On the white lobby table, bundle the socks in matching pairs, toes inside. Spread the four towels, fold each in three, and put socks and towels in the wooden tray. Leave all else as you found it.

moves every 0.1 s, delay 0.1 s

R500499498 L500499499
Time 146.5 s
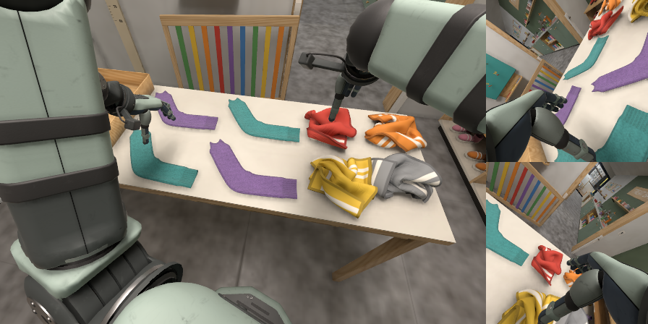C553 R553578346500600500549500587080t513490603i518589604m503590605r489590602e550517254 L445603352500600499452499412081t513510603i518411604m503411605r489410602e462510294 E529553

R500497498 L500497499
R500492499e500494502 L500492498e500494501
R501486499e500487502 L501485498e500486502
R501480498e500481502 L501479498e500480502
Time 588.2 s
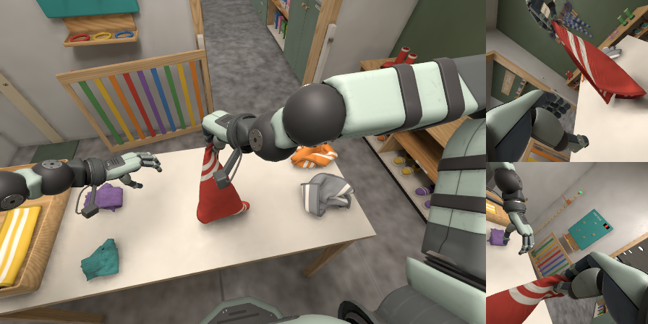C552 R484589330478594526439466572000t514530606i518544606m504542607r489539602e575536301 L435626332526594522429534439053t513494605i518428606m504428605r489428602e379556250 E490552

hold
hold
hold
hold
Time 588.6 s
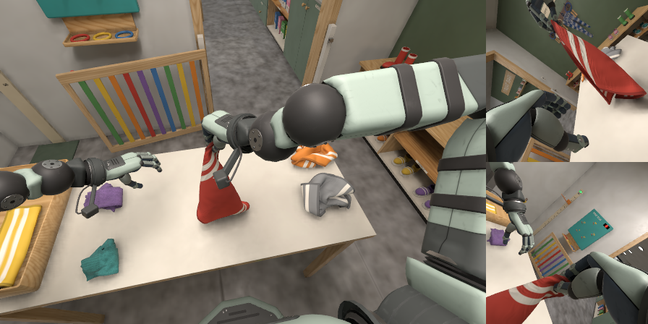C552 R484589330478594526439466572000t514530606i518544606m504542607r489539602e575536301 L435626332526594522429534439053t513494605i518428606m504428605r489428602e379556250 E490552

hold
hold
hold
hold
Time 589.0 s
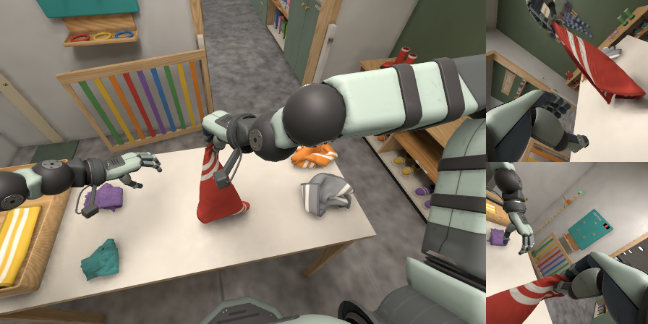C552 R484589330478594526439466572000t514530606i518544606m504542607r489539602e575536301 L435626332526594522429534439053t513494605i518428606m504428605r489428602e379556250 E490552

hold
hold
hold
hold
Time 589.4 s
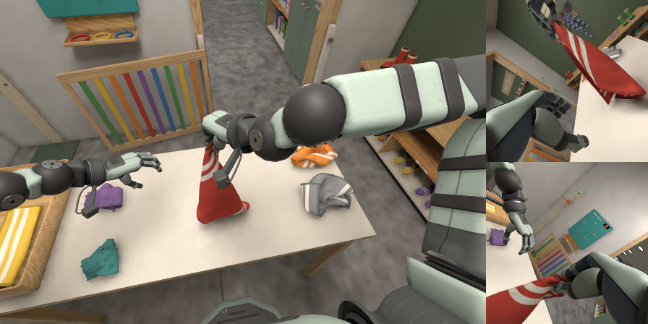C552 R484589330478594526439466572000t514530606i518544606m504542607r489539602e575536301 L435626332526594522429534439053t513494605i518428606m504428605r489428602e379556250 E490552

hold
hold
hold
R501493499500493500500
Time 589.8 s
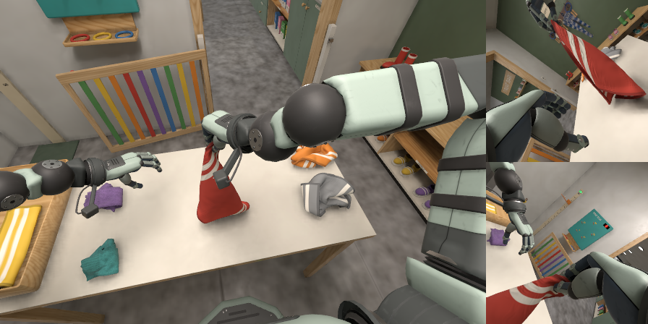C552 R484589330478594526439466572000t514530606i518544606m504542607r489539602e575536301 L435626332526594522429534439053t513494605i518428606m504428605r489428602e379556250 E490552

R501486500500486500500
R503482501500484501500
R503482501500484501500
R501482501500483500500
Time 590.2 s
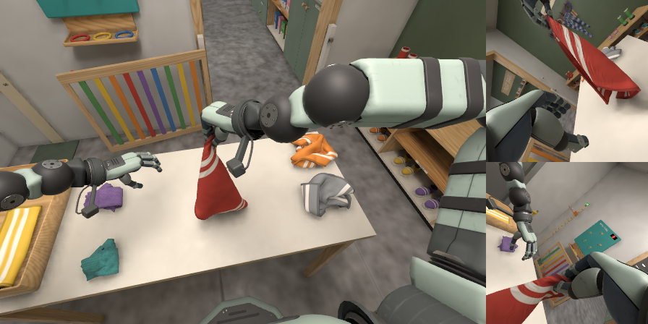C552 R484584330474594521427466559000t514530606i518544606m504541607r489539602e582539300 L435626332526594522429534439053t513494605i518428606m504428605r489428602e379556250 E490552

R500483501500483500500
R500483501500483500500
R501483501501483500500
R502482501501483501500
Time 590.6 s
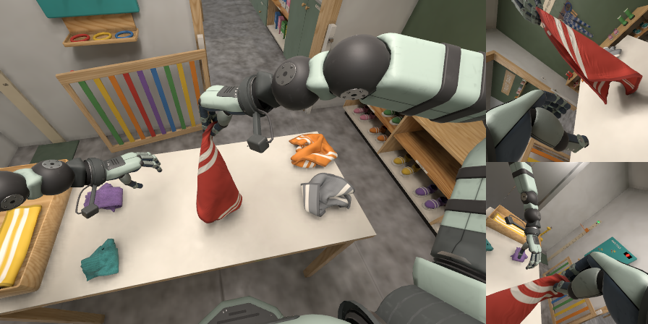C552 R484577330470594514414466539000t514530606i518544606m504541607r489539602e587542299 L435626332526594522429534439053t513494605i518428606m504428605r489428602e379556250 E490552

R502484501500484501500
R501489500500483500500m501488493
R500494500500482500500
R500497500500481500500e492507509
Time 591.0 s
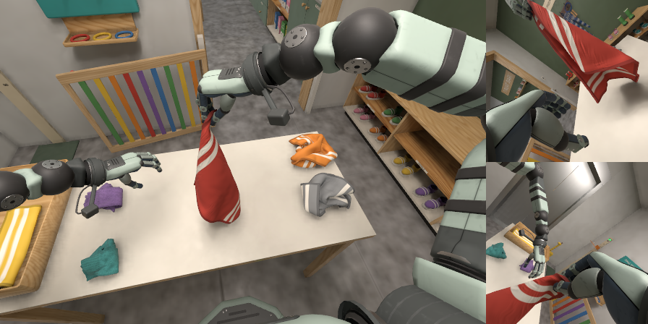C552 R484572331466594506407466516000t515530606i518544606m503541607r489539602e587543299 L435626332526594522429534439053t513494605i518428606m504428605r489428602e379556250 E490552

R501498500500481500500
R501497500500481500500
R501497499500481500500
R501497499500481500500
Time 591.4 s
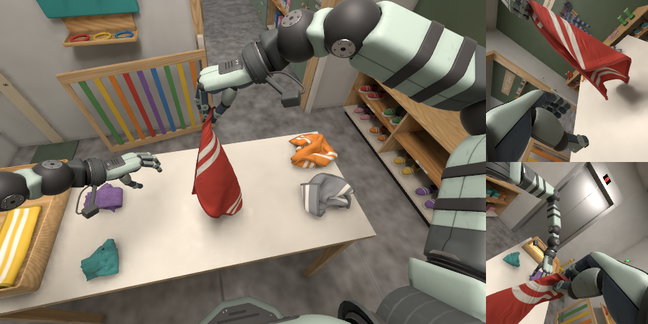C552 R483571331466594497407465490000t515531606i518544606m503540606r489539602e584545302 L435626332526594522429534439053t513494605i518428606m504428605r489428602e379556250 E490552

R501497499500481499500
R500497500500482499500
R500497500500483500500
R501498499500489500500
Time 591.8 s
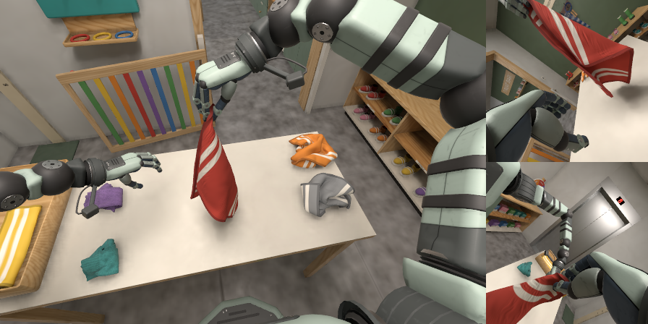C552 R484570331468594488413466465000t516531606i518544606m503540606r489539602e576543304 L435626332526594522429534439053t513494605i518428606m504428605r489428602e379556250 E490552

hold
hold
hold
hold
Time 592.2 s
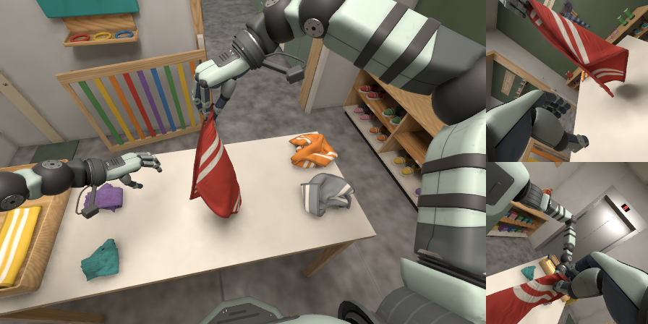C552 R484569331469594485415466460000t516531606i518544606m503540606r489539602e573542305 L435626332526594523429534439053t513494605i518428606m504428605r489428602e379556250 E490552

R501500499
R501501499
hold
hold
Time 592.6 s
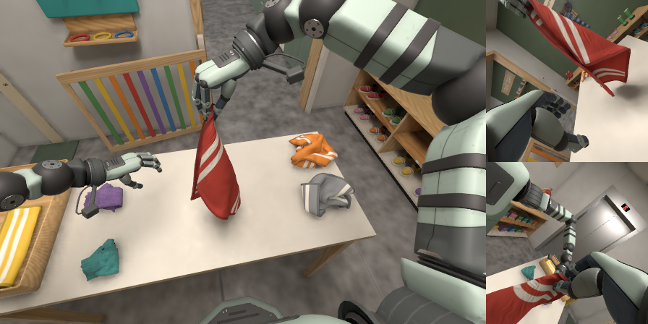C552 R484570331469594485415466460000t516531606i518544606m503540606r489539602e573542305 L435626332526594522429534439053t513494605i518428606m504428605r489428602e379556250 E490552

hold
hold
hold
hold
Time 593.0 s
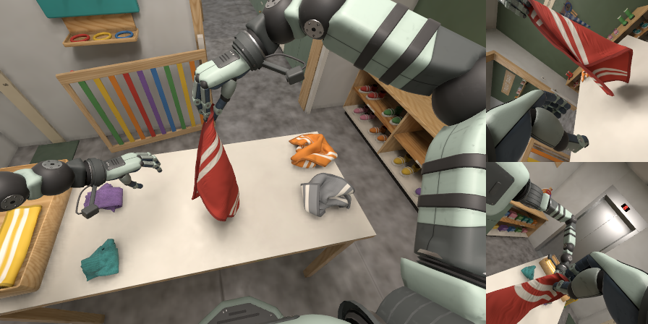C552 R484570331469594486415466460000t516531606i518544606m503540606r489539602e573542305 L435626332526594522429534439053t513494605i518428606m504428605r489428602e379556250 E490552

hold
hold
hold
hold
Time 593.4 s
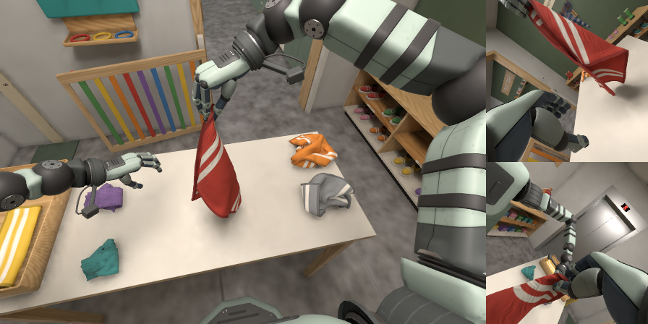C552 R484570331469594486415466460000t516531606i518544606m503540606r489539602e573542305 L435626332526594522429534439053t513494605i518428606m504428605r489428602e379556250 E490552

hold
hold
hold
hold
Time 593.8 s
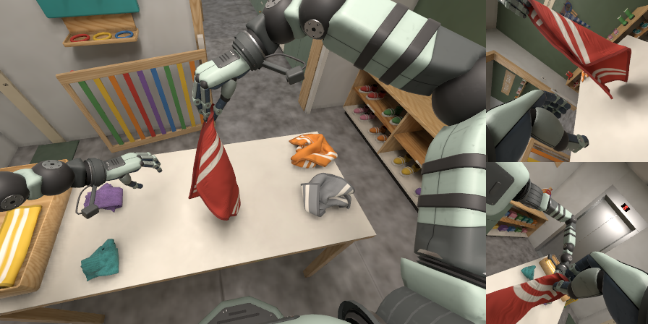C552 R484570331469594486415466460000t516531606i518544606m503540606r489539602e573542305 L435626332526594522429534439053t513494605i518428606m504428605r489428602e379556250 E490552

hold
hold
hold
hold
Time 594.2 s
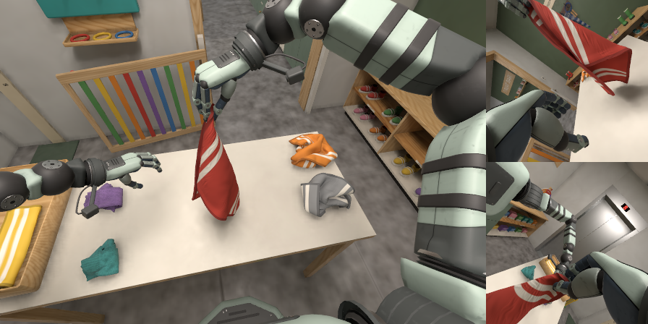C552 R484570331469594486415466460000t516531606i518544606m503540606r489539602e573542305 L435626332526594522429534439053t513494605i518428606m504428605r489428602e379556250 E490552

hold
hold
hold
hold
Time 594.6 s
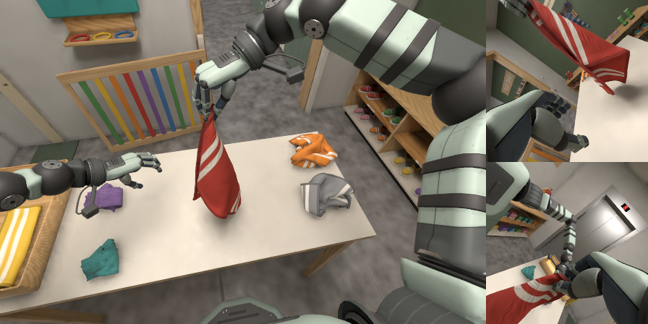C552 R484570331469594486415466460000t516531606i518544606m503540606r489539602e573542305 L435626332526594522429534439053t513494605i518428606m504428605r489428602e379556250 E490552

hold
hold
hold
hold
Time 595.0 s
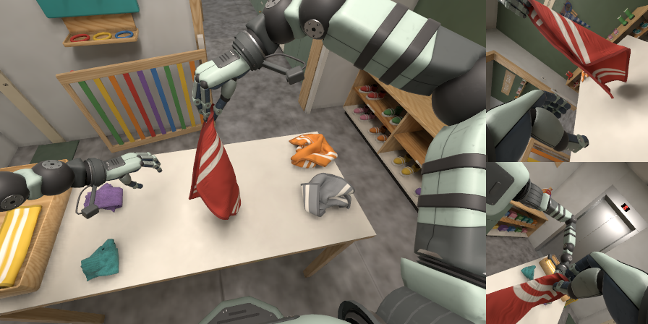C552 R484570331469594486415466460000t516531606i518544606m503540606r489539602e573542305 L435626332526594522429534439053t513494605i518428606m504428605r489428602e379556250 E490552

hold
hold
hold
hold
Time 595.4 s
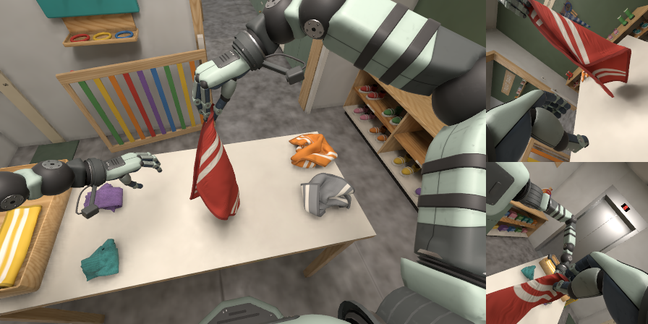C552 R484570331469594486415466460000t516531606i518544606m503540606r489539602e573542305 L435626332526594522429534439053t513494605i518428606m504428605r489428602e379556250 E490552

hold
hold
hold
hold
hold
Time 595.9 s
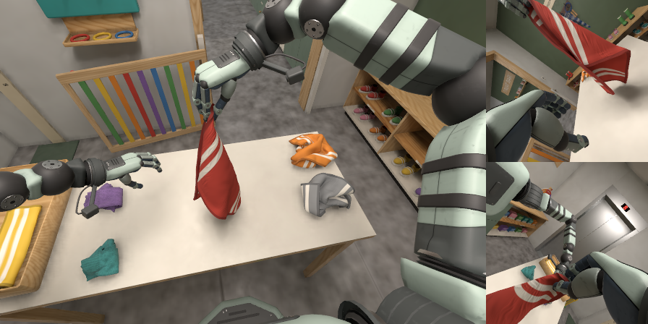C552 R484570331469594486415466460000t516531606i518544606m503540606r489539602e573542305 L435626332526594522429534439053t513494605i518428606m504428605r489428602e379556250 E490552

hold
hold
hold
hold
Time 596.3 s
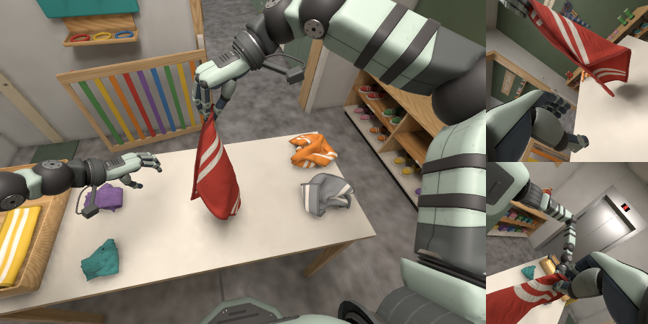C552 R484570331469594486415466460000t516531606i518544606m503540606r489539602e573542305 L435626332526594522429534439053t513494605i518428606m504428605r489428602e379556250 E490552

hold
hold
hold
hold
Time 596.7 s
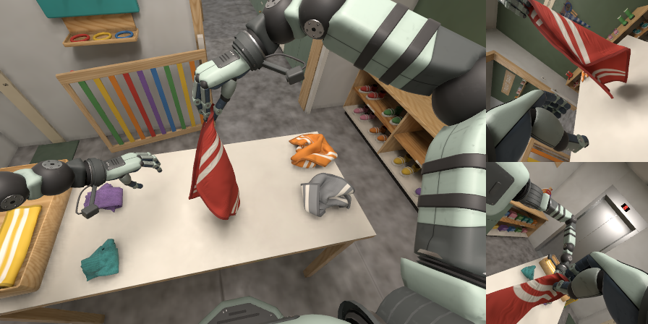C552 R484570331469594486415466460000t516531606i518544606m503540606r489539602e573542305 L435626332526594522429534439053t513494605i518428606m504428605r489428602e379556250 E490552

hold
hold
hold
hold
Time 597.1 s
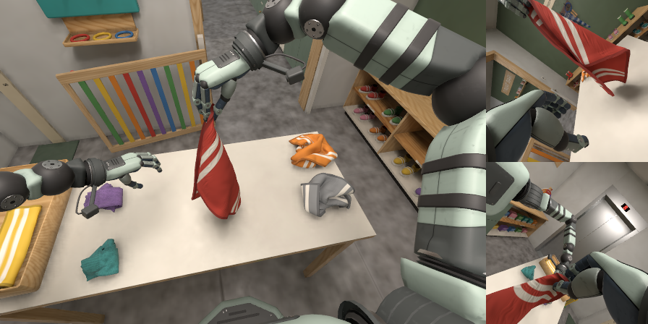C552 R484570331469594486415466460000t516531606i518544606m503540606r489539602e573542305 L435626332526594522429534439053t513494605i518428606m504428605r489428602e379556250 E490552

hold
hold
hold
hold
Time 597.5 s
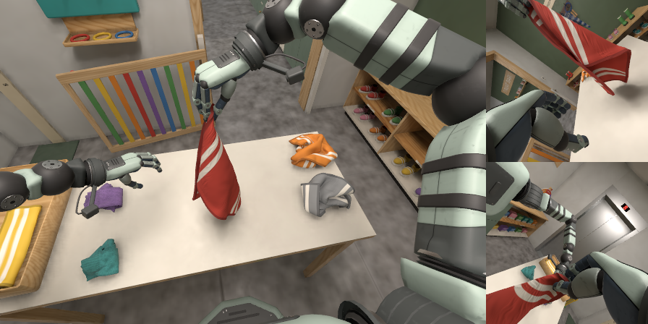C552 R484570331469594486415466460000t516531606i518544606m503540606r489539602e573542305 L435626332526594522429534439053t513494605i518428606m504428605r489428602e379556250 E490552

hold
hold
hold
hold
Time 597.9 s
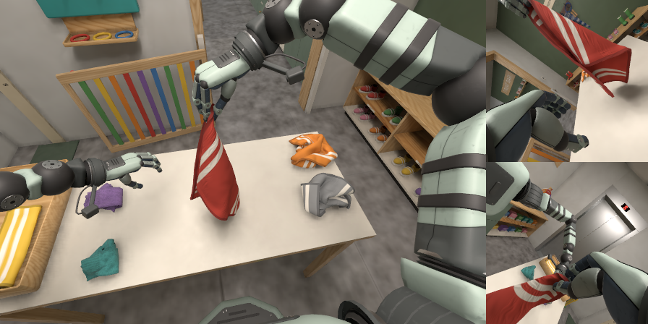C552 R484570331469594486415466460000t516531606i518544606m503540606r489539602e573542305 L435626332526594522429534439053t513494605i518428606m504428605r489428602e379556250 E490552

hold
hold
hold
hold
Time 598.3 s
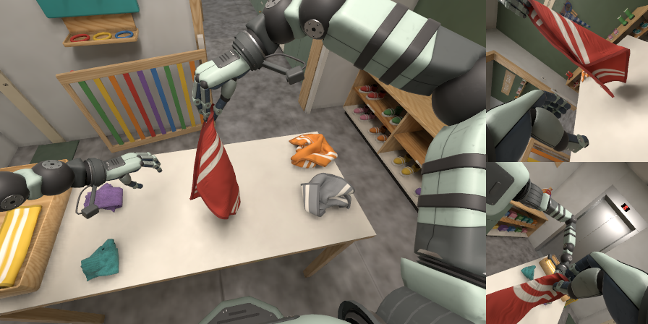C552 R484570331469594486415466460000t516531606i518544606m503540606r489539602e573542305 L435626332526594522429534439053t513494605i518428606m504428605r489428602e379556250 E490552

hold
hold
hold
hold
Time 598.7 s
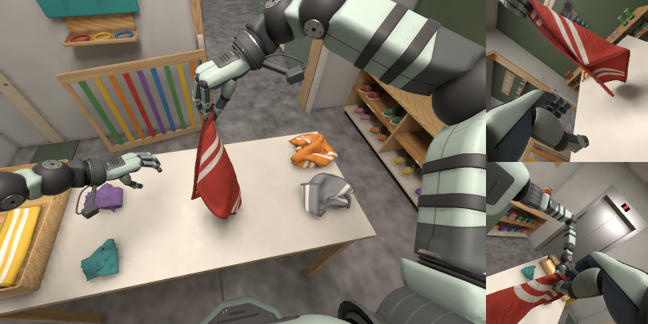C552 R484570331469594486415466460000t516531606i518544606m503540606r489539602e573542305 L435626332526594522429534439053t513494605i518428606m504428605r489428602e379556250 E490552

hold
hold
hold
hold
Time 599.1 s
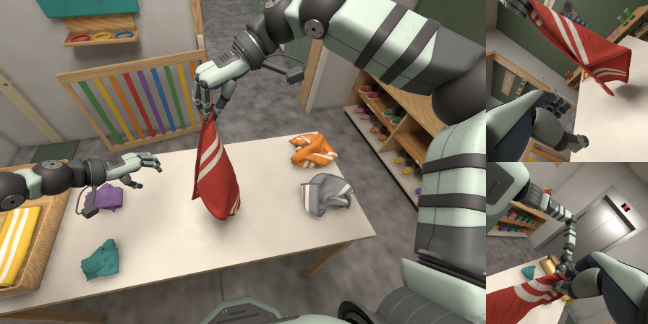C552 R484570331469594486415466460000t516531606i518544606m503540606r489539602e573542305 L435626332526594522429534439053t513494605i518428606m504428605r489428602e379556250 E490552

hold
hold
hold
hold
hold
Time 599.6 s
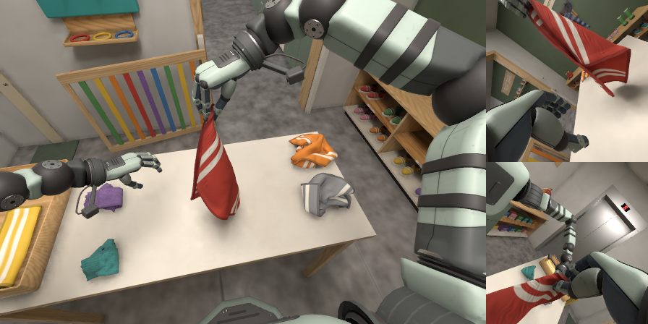C552 R484570331469594486415466460000t516531606i518544606m503540606r489539602e573542305 L435626332526594522429534439053t513494605i518428606m504428605r489428602e379556250 E490552

hold
hold
hold
L503501498497496494500i500501500m500501500r500502500
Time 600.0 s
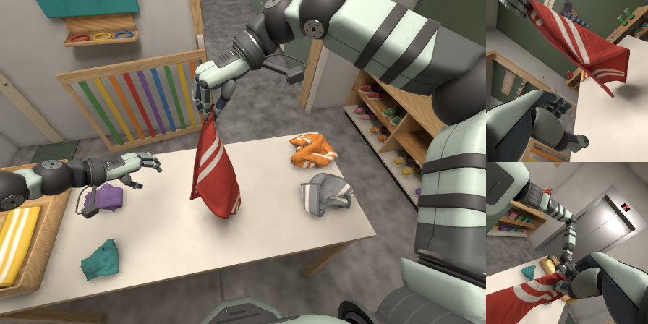C552 R484570331469594486415466460000t516531606i518544606m503540606r489539602e573542305 L435626332526594522429534439053t513494605i518428606m504428605r489428602e379556250 E490552

L506503496494492489500t500496500i500504500m500505500r500505500
L506505496494490487500r500505500
L507505496494489487500i500505500m500505500r500505500
L507504496494489486500t500496500i500505500m500504500r500504500
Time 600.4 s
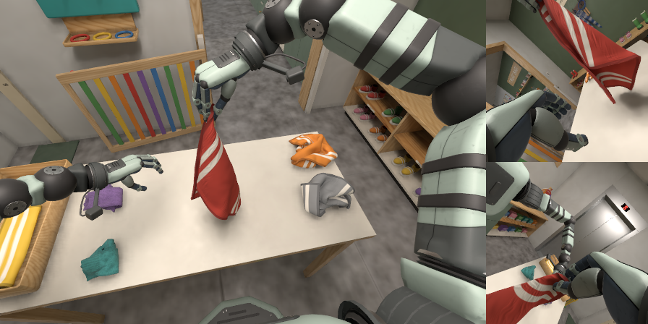C552 R484570331469594486415466460000t516531606i518544606m503540606r489539602e573542305 L437627331536591519439538430048t513491605i518431606m504431605r489431602e378559249 E490552

L507504495494490486500t500496500
L507505495494490487500t500496500
L507505496494489487500t500495499i500503499m500502499
L506505496494489487500t500499500i500501500m500501500
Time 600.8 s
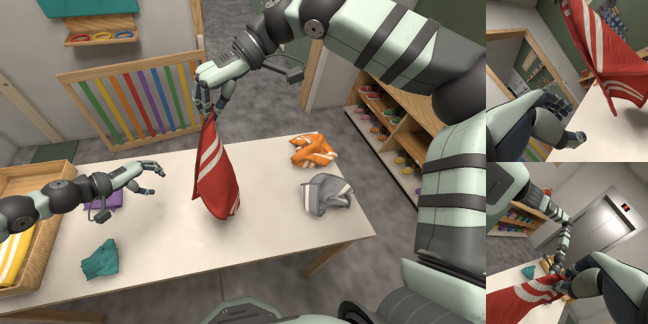C552 R484570331469594486415466460000t516531606i518544606m503540606r489539602e573542305 L440630329552584518462541417039t513487605i518436606m504435605r489435602e376565247 E490552

L506505495494490487500
L507505495494490487500t499501500i500499500
L507505496494490486500
L507505496494490486500
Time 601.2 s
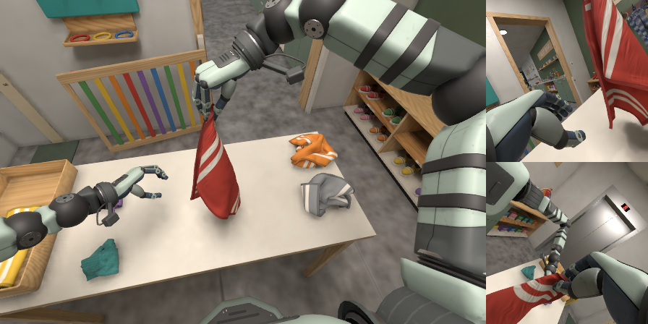C552 R484570331469594486415466460000t516531606i518544606m503540606r489539602e573542305 L443632328564574520483539409037t513486605i517437605m504436605r489435602e375570246 E490552

L507505495494490487500
L507505495493489487500
L508506495493489487500
L508506495494490487500
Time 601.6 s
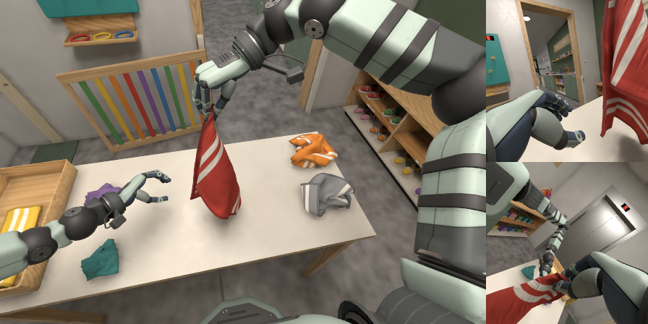C552 R484570331469594486415466460000t516531606i518544606m503540606r489539602e573542305 L445634326573564523502532405037t512486604i518436605m504436605r489435602e375573246 E490552

L508505495494490487500
L507505495494490486500
L507505495494489487500
L508506495494489487500
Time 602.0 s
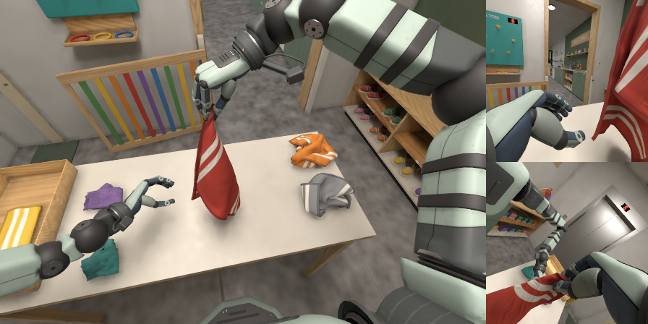C552 R484570331469594486415466460000t516531606i518544606m503540606r489539602e573542305 L448636325581551530522520405037t512486604i518436605m504436605r489435602e376578248 E490552

L508506495494490487500
L507506495494490487500
L508505495494490487500
L512505499496494492500
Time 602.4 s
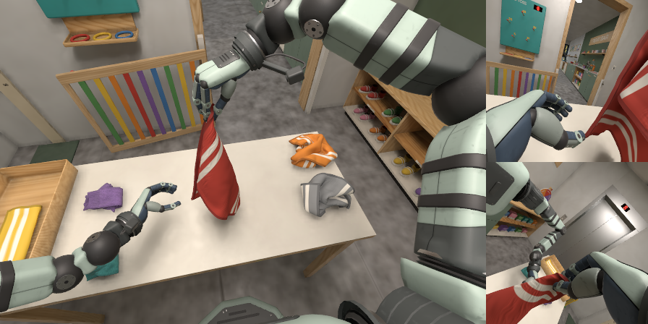C552 R484570331469594486415466460000t516531606i518544606m503540606r489539602e573542305 L451638324584539538539506408037t512486604i518436605m504436605r489435602e377583251 E490552

L514505504e508512514
L515505507
L515505506
L510503504
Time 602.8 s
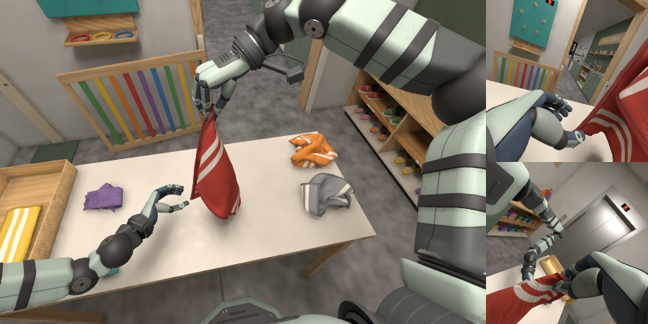C552 R484570331469594486415466460000t516531606i518544606m503540606r489539602e573542305 L457641325584534542544500410037t512486604i518436605m504436605r489435602e380588256 E490552

hold
hold
hold
hold
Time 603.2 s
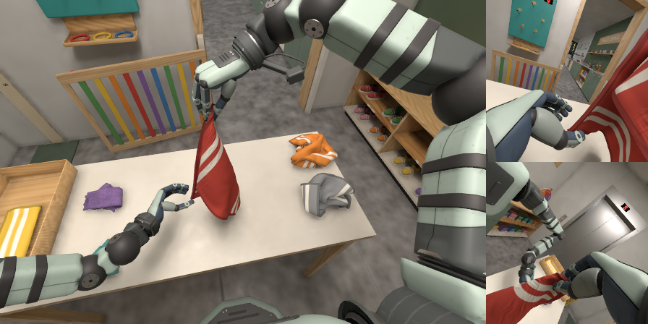C552 R484570331469594486415466460000t516531606i518544606m503540606r489539602e573542305 L459642326584534542544500410037t512486604i518436605m504436605r489435602e381589259 E490552

hold
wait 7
L507502502
L513504505
L516505507
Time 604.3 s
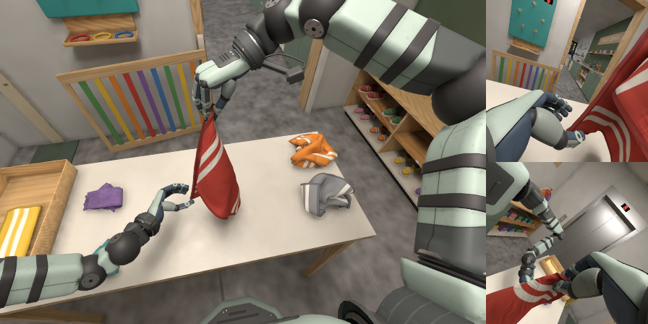C552 R484570331469594486415466460000t516531606i518544606m503540606r489539602e573542305 L460642327584534542544500410037t512486604i518436605m504436605r489435602e382589260 E490552

L514505507
L509503503
L504501500
hold
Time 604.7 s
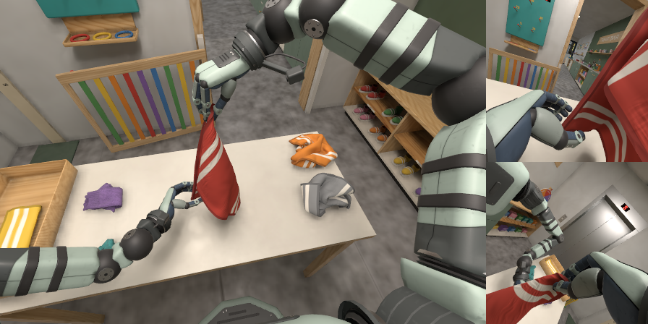C553 R484570331469594485415466460000t516531606i518544606m503540606r489539602e573542305 L465644329584534541544500410037t512486604i518436605m504436605r489435602e386592265 E490552

hold
hold
hold
hold
hold
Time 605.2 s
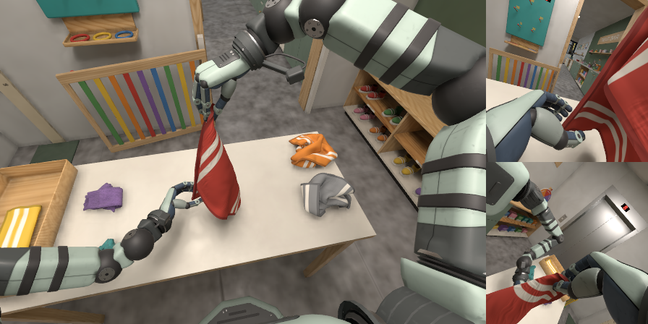C552 R484570331469594486415466460000t516531606i518544606m503540606r489539602e573542305 L465644329584534542544500410037t512486604i518436605m504436605r489435602e386592265 E490552

hold
Lt500497500i500502500m500503500r500503500
Lt500495500i500504500m500505500r500505500
Li500504500r500505500
Lt500495500i500504500m499505500r500505500
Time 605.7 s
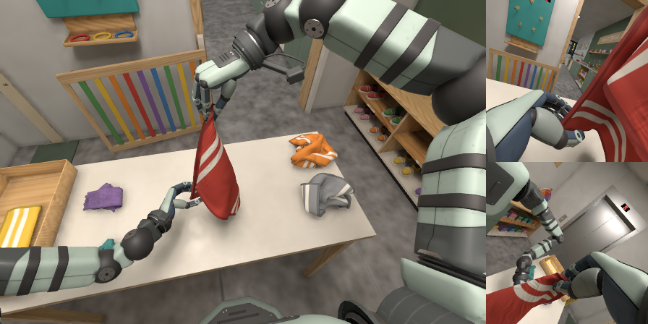C552 R484570331469594486415466460000t516531606i518544606m503540606r489539602e573542305 L465644329584534542544500410031t512483604i517439605m504440605r489439602e386592265 E490552

Lt500496500i500504500m499505500r500505500
Lt500496500i500504500m500505500r500505500
Lt500496500i500504500m500505500r500505500
Lt500496500i500504500m500505500r500505500
